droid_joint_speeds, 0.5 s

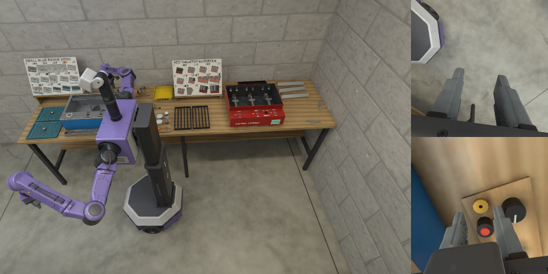R joints 90 88 73 54 -53 -91 -5, 364 -742 87, 0 0 -100, -3 -100 0, 36. L joints 128 100 81 118 -7 -164 40, 341 460 316, 0 0 -100, 82 57 0, 40. Torso joints 694. Base. Camera -469 1010 1445, 0 -66 -76, -100 0 0

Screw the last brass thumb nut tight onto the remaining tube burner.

[0.03, 0.06, 0.01, 0.07, -0.03, -0.03, 0.03, 0.62, -0.01, 0.01, 0.01, 0.01, 0.01, -0.01, 0.01, 0.57, 0.000, 0.000, 0.000, 0.000]
